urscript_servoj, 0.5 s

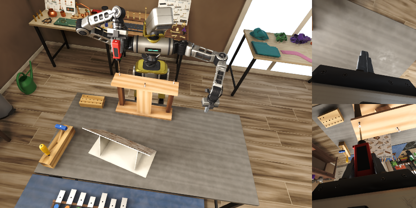R joints 147 56 -84 119 117 -109 73, 310 -221 1274, 50 -5 -86, 10 99 0, 42. L joints 96 69 -106 88 92 -80 19, 450 420 911, 0 0 -100, 0 100 0, 0. Torso joints 408. Base. Camera 1228 -14 1921, -63 5 -78, -2 100 8
servoj([2.5704, 0.9726, -1.4727, 2.0751, 2.0377, -1.9054, 1.2687]) # right
rq_move(158) # right
servoj([1.6795, 1.2029, -1.8517, 1.5431, 1.6118, -1.3910, 0.3312]) # left
rq_move(255) # left
set_torso([0.408])
set_base([0.000, 0.000, 0.0000])

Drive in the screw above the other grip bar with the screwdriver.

servoj([2.5604, 0.9848, -1.4729, 2.1043, 2.0328, -1.8936, 1.2794]) # right
rq_move(181) # right
servoj([1.6794, 1.2038, -1.8518, 1.5437, 1.6116, -1.3904, 0.3310]) # left
